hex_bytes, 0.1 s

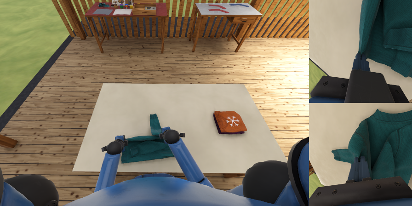R 67 810 316, -10 90 42, 20 43 -88, 3. L -215 841 281, -5 88 48, 8 48 -87, 2. Base. Head -3 54. Camera 910, 0 81 58, 100 0 0

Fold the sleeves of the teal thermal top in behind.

7F58477E78567E17CAFBB8098187F285E7F1805FE2800800800800800
